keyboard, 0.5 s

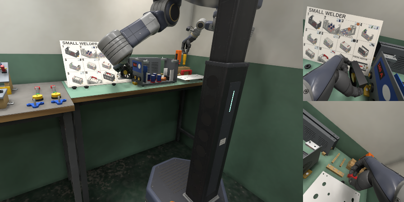R 281 67 1399, 0 100 0, -55 0 84, 8, tips 14 35 124, 23 58 125, 6 59 125, -10 40 66, -22 39 60. L -160 182 1082, 33 71 62, 88 0 -47, 51, tips 15 -2 124, 15 -91 126, 6 -45 63, -10 -42 56, -22 -41 51. Base. Camera 1104, 2 34 94, 100 -5 0

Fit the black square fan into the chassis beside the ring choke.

L> d5 r111 w4 x15
